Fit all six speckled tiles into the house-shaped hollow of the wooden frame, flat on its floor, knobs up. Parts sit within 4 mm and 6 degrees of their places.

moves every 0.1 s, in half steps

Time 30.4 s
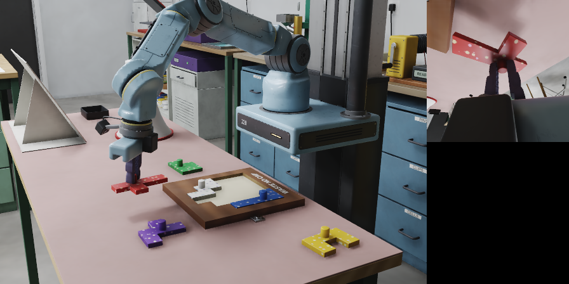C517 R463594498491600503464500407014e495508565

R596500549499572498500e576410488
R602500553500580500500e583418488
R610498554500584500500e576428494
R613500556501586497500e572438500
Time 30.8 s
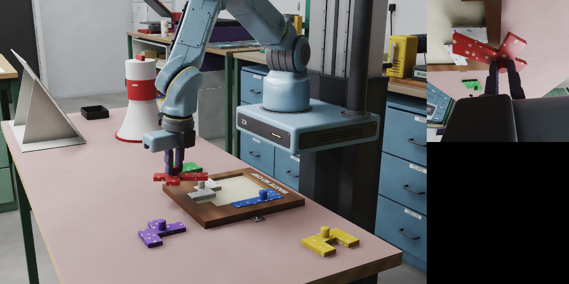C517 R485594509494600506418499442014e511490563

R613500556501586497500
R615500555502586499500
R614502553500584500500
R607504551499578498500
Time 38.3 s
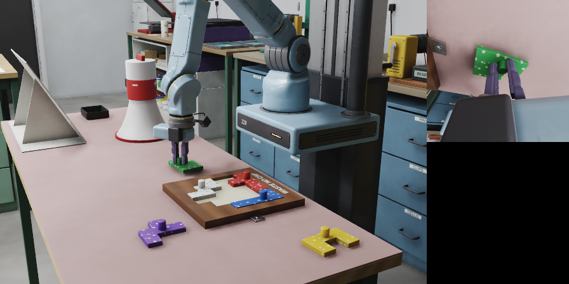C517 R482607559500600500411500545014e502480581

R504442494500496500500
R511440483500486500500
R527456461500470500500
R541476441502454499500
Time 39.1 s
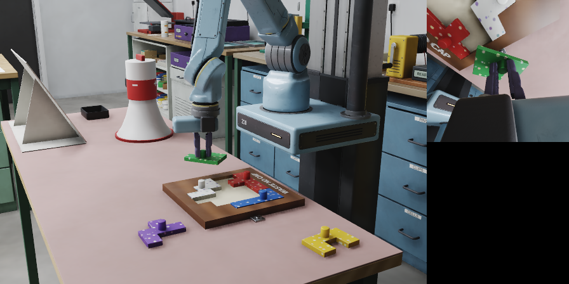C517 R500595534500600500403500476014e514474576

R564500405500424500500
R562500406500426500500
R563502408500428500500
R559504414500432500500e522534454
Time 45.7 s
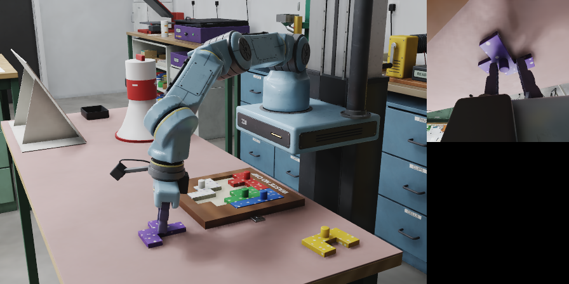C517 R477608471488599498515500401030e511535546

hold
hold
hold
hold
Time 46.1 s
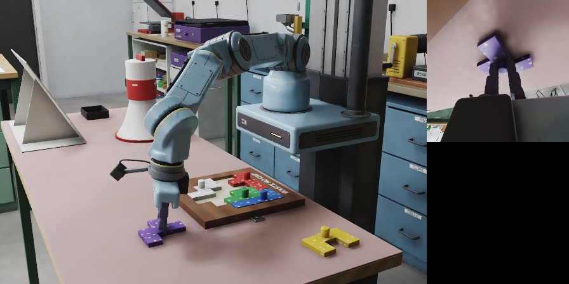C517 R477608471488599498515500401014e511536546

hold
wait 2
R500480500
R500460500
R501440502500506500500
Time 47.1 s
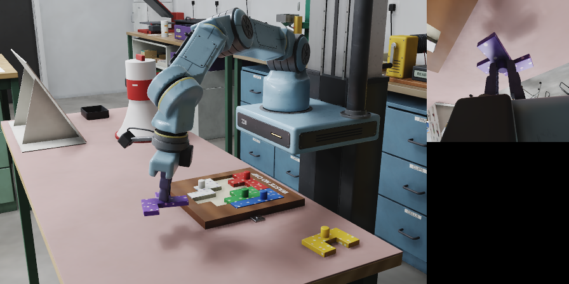C517 R479594474488599502483500401014e512522548

R523498530499586498500
R526500531500590500500
R528500531500590500500
R526500531499590498500
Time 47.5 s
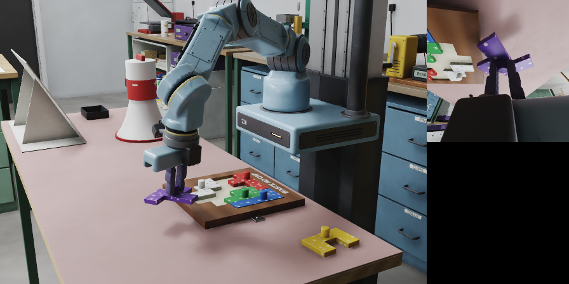C517 R485594481492599509425499434014e514515549

R526500531499590498500
R528500531502590499500
R527498529502590499500
R525500529500590500500
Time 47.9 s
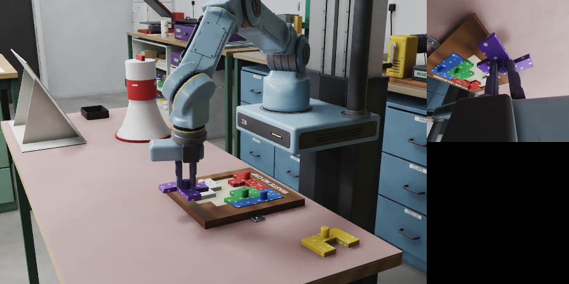C517 R491594488499599512400500496014e516508550

R525500529500590500500
R527498529499590498500
R527500529499590498500
R527500529500590500500
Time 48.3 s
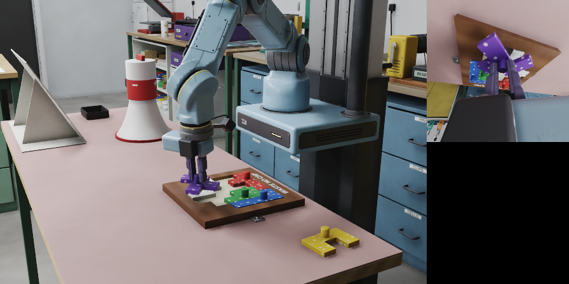C517 R497594494507599510420500560014e519500552

R526500527500588500500
R525500527499588498500
R522502526499582498500
R517512519500564500500
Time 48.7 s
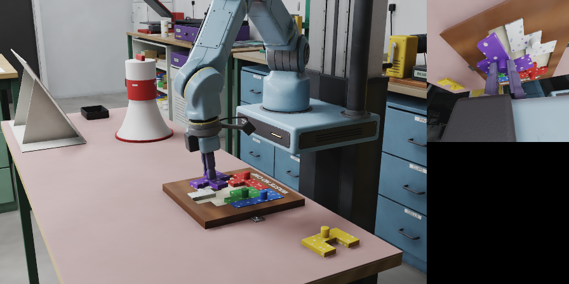C517 R502595500512599503471500596014e524493555

R513520512500544500500
R506526506500524500500
R501526504
R500522500
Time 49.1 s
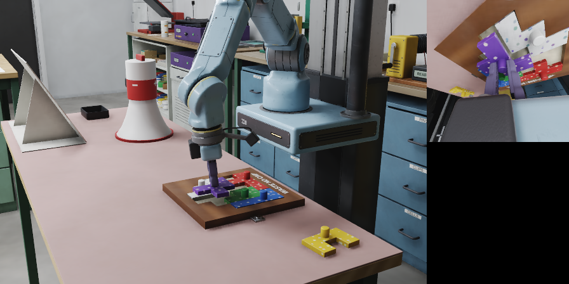C517 R503600501512599501486500599014e525493553

R500516500
hold
hold
hold
R500502500
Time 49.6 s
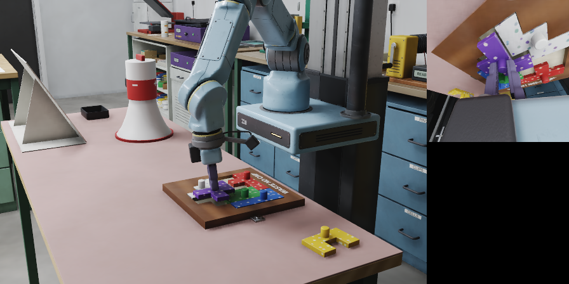C517 R503602501512599502486500599014e525495553

R500504500500498500500
R500506500
R499506498500498500500
R500508500
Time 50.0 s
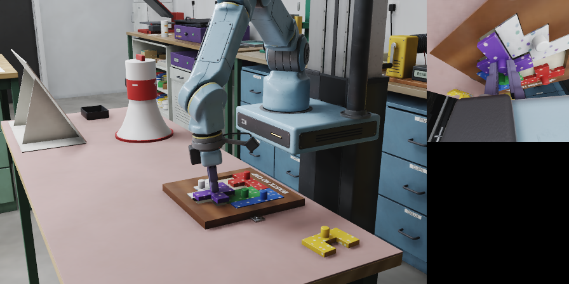C517 R503603501512599502485500599014e524496552

R500510500
R500510500500498500500
R500510500
R500508500
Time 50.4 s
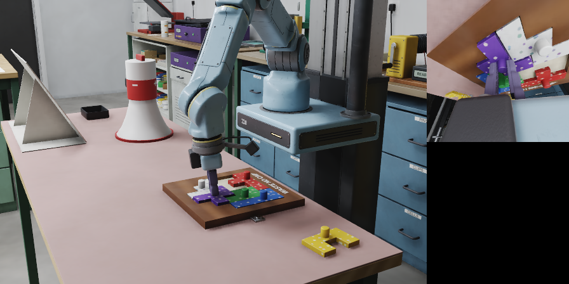C517 R503605501512599502484500599014e524497552

R500506500500500500510
hold
hold
R500500500
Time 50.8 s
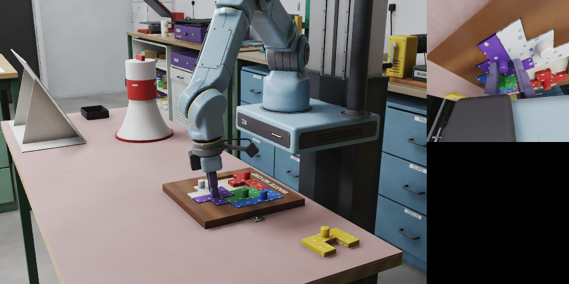C517 R503606501512599502484500599025e524498551

hold
R500500500500500500490
hold
hold
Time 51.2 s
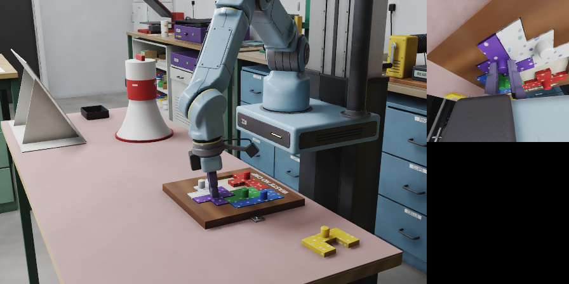C517 R503606501512599502484500599016e524498552

hold
R500500500500500500508
hold
hold
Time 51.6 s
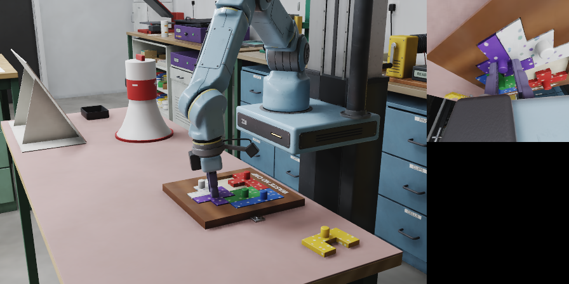C517 R503606501512599502484500599024e524498551

hold
R500498500
R499490498
R501478497
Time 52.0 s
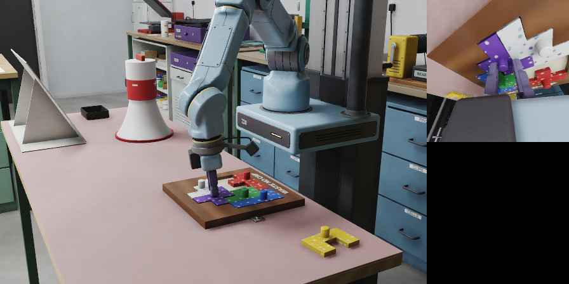C517 R503605501512599502484500599024e524497552

R503468497
R508466493500498500506
R524474479501498502500
R545486461499498503500
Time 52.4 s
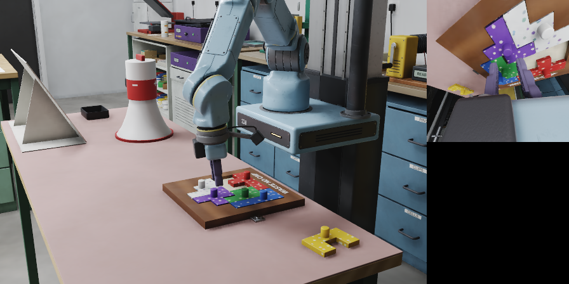C517 R505599499511599502483500599029e527494553

R569496442499498504500
R584500430499498504500
R592500425498496507500
R590500426498496507500
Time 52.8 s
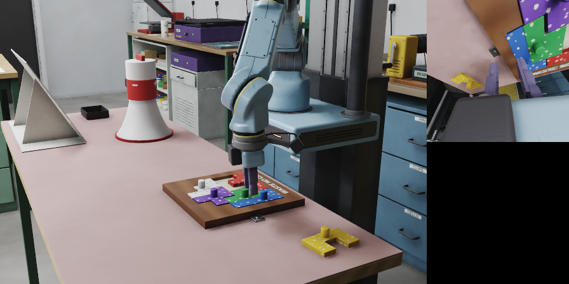C517 R525598483507600501480500598030e540498546

R590500424498496505500
R592502423498496505500
R590500426498496507500
R589500426
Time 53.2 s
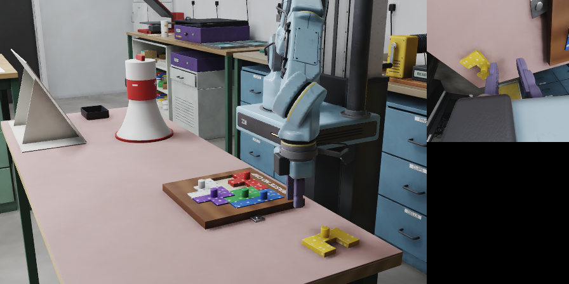C517 R542598468503600501478500598030e554509539

R574502438499498504500
R554504454499498504500
R534514471
R514526486
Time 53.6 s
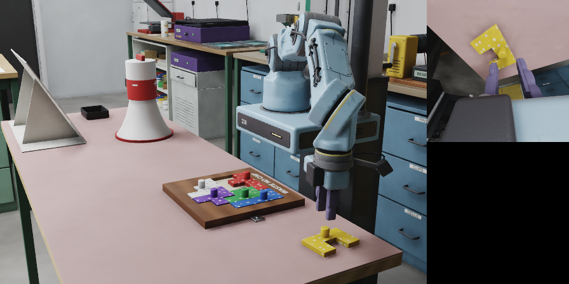C517 R555600457500600501477499597030e561524535

R503520497
hold
hold
hold
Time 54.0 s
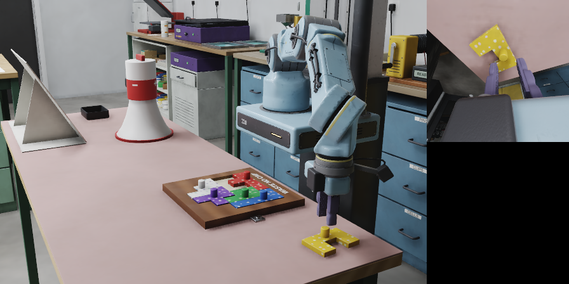C517 R555602457500600501477499597030e561526535

R494510500
R492518501498500501500
R494526500
R498528501
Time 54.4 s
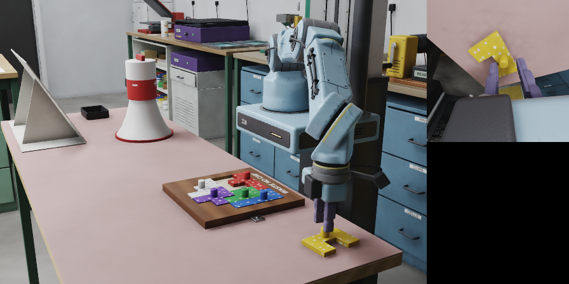C517 R554605457500600500477500597030e560527534

R500526500
R500516500
hold
hold
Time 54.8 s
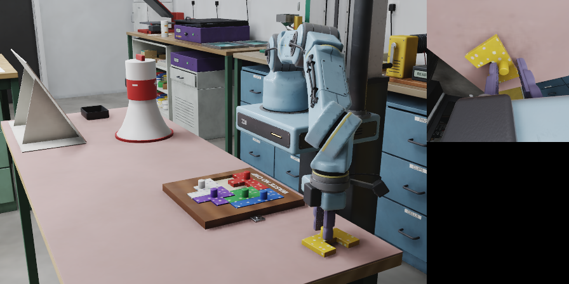C517 R554609457500600500477500597030e560530534

R500500500500500500470
hold
hold
hold
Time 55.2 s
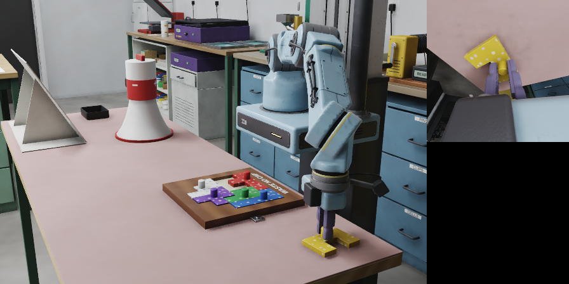C517 R554609457500600500477500597015e560530534

hold
hold
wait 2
R500482500
R498460501
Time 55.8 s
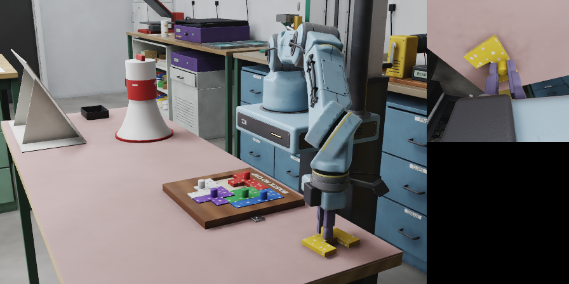C517 R554608457500600500477500597014e560529534

R496440506500496500500
R489438517502488499500
R475452538500476500500
R459474559500462500500
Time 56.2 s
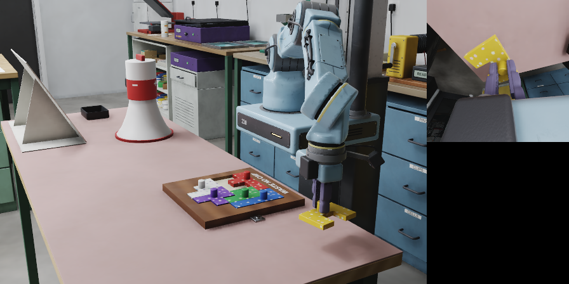C517 R551596462500600500468500595014e559515537

R448490576500452500500
R445498585503446501500
R443498590503442501500
R438498594501440502500
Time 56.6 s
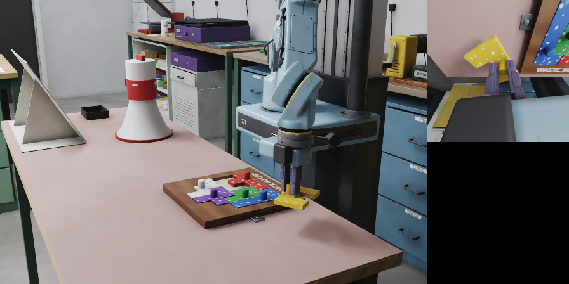C517 R539595479500600500433500574014e549497545

R434500595500438500500
R437500597502438499500
R437500597503438501500e429456551
R437500597501438502500
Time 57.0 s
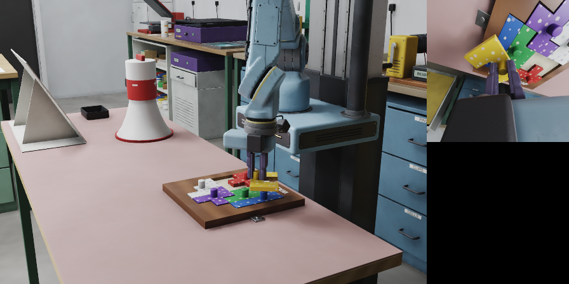C517 R525595500500600500407500536014e535485556

R438500594500440500500
R442502588502444499500
R453510572503454501500
R465518551500468500500
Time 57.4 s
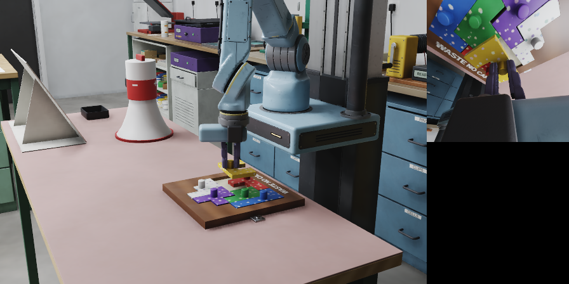C517 R513596519500600500400500495014e522479566

R480524528500482500500
R491526512500492500500
R501524502
R500518500
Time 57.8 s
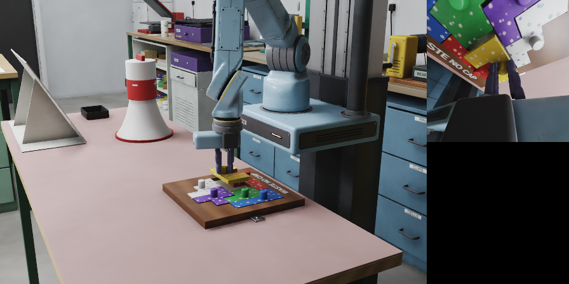C517 R511601523500600500401500486014e518481566

hold
R500502500
R500500500
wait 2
R502500499
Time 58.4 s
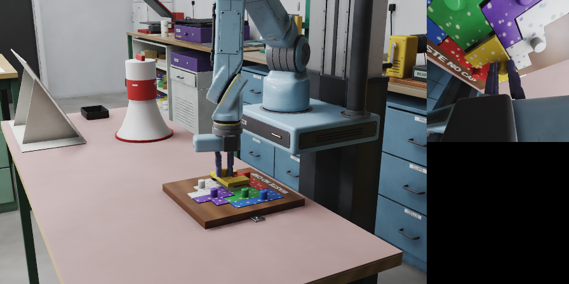C517 R510602523500600500401500486014e518482566

R502504499
R502506499
R499508498
R500510500
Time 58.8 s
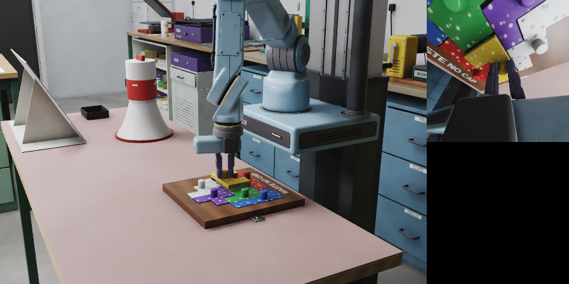C517 R511603523500600500401500486014e518483565

R500512500
R500510500
R500510500
R500508500
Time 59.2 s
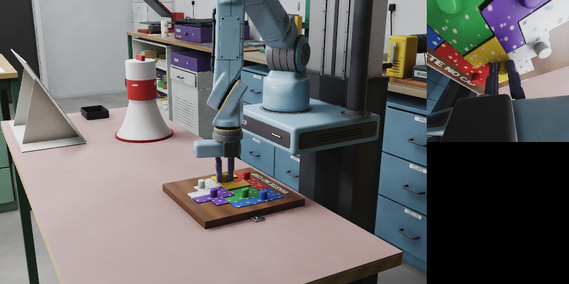C517 R511606523500600500401500486014e518484564

R500506500500500500510
R500504500
hold
hold
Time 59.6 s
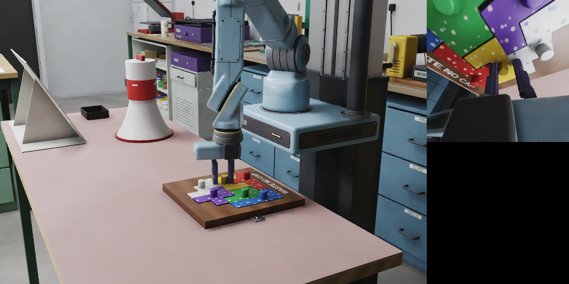C517 R511607523500600500401500486025e518485563

hold
R500500500500500500490
hold
hold
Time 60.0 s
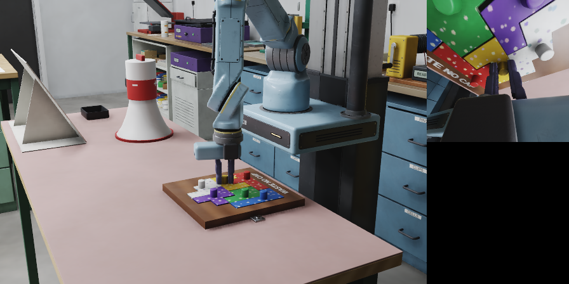C517 R511607523500600500401500486016e518485563

hold
R500500500500500500508
hold
hold
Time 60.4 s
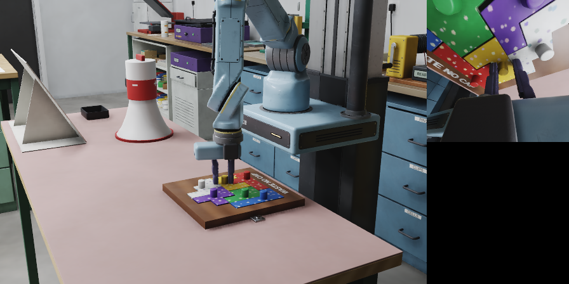C517 R511607523500600500401500486024e518485563

hold
hold
R501490502
R503478501
R503458501
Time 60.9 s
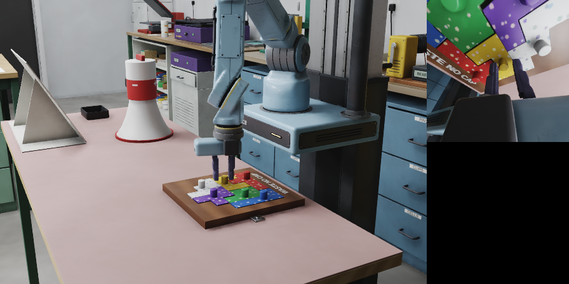C517 R511605523500600500401500486024e518483564

R504440505500500500523
R505424513
R509416518500500500539
R510420522
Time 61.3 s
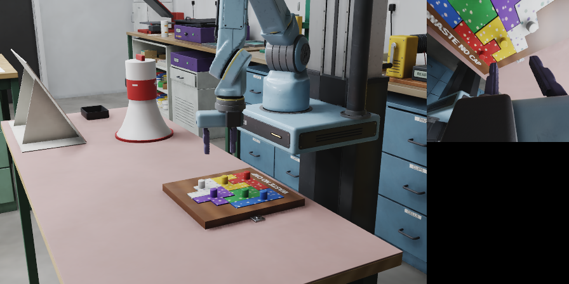C517 R512589525500600499401500486049e521472574

R511432524502500499523
R509450520
R507468513
R502486506500500500500
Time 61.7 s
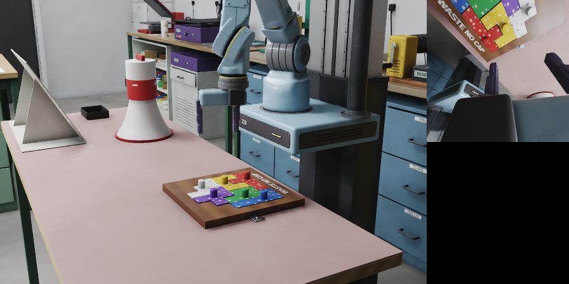C517 R514577529500600500401500486072e525465582

R501496502
hold
hold
hold
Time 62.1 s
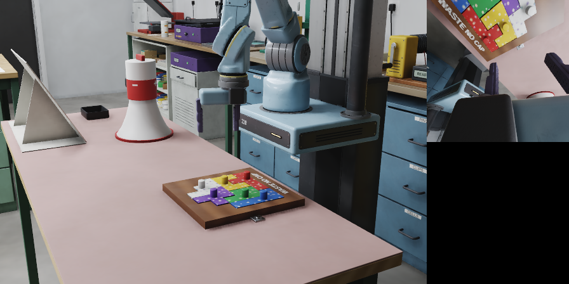C517 R514577530500600500401500486072e525464582

hold
hold
hold
hold
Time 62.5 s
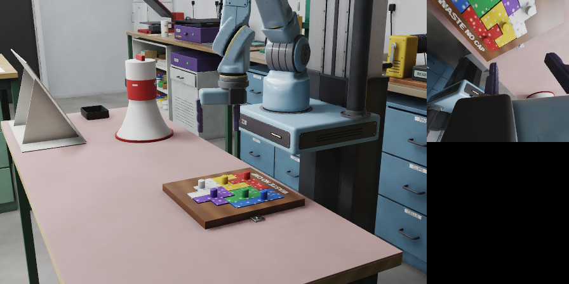C517 R514577530500600500401500486072e525464582

done
